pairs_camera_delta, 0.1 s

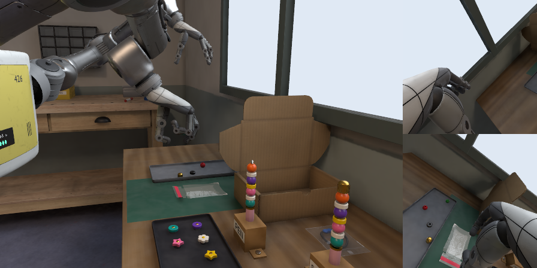R -63 21 744, -1 97 25, 99 -3 16, 17, tips 16 27 122, 17 74 124, 7 47 80, -11 44 71. L -33 -277 1104, -1 97 23, -100 0 -2, 104, tips 9 10 133, 25 -112 135, 6 -113 135, -11 -113 131. Camera 323, 0 -97 -23

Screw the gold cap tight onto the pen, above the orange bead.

R: position x=+2 y=+19 z=+52 rotation rx=-0.6 ry=-1.5 rz=-0.3 grip=+1 thumb thumb_x=+0 thumb_y=+0 thumb_z=+0 index index_x=+0 index_y=+0 index_z=+0 middle middle_x=+0 middle_y=+1 middle_z=+0 ring ring_x=+0 ring_y=-1 ring_z=-1 | L: position x=+0 y=+0 z=+0 rotation rx=+0.0 ry=+0.0 rz=+0.0
